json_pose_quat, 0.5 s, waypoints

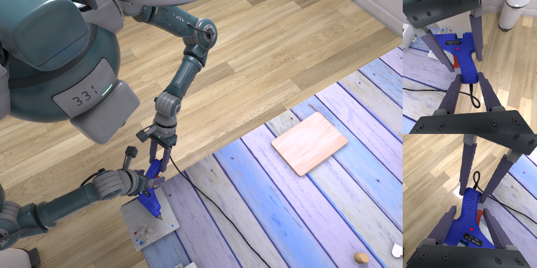R 204 -13 74, -6 43 -90, 94 33 9, 65. L 193 29 77, 10 -50 -86, -100 -5 -9, 40. Camera 503 -77 865, -31 32 -90, 76 65 -3
{"right": {"position": [0.204, -0.013, 0.074], "rotation": [0.153, -0.554, -0.802, -0.163], "gripper": 0.065}, "left": {"position": [0.193, 0.029, 0.077], "rotation": [0.150, 0.689, -0.674, 0.218], "gripper": 0.040}}

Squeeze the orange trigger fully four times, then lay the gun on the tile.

{"right": {"rotation": [0.153, -0.553, -0.802, -0.164], "gripper": 0.032}, "left": {"position": [0.194, 0.030, 0.077], "rotation": [0.149, 0.690, -0.673, 0.220], "gripper": 0.030}}
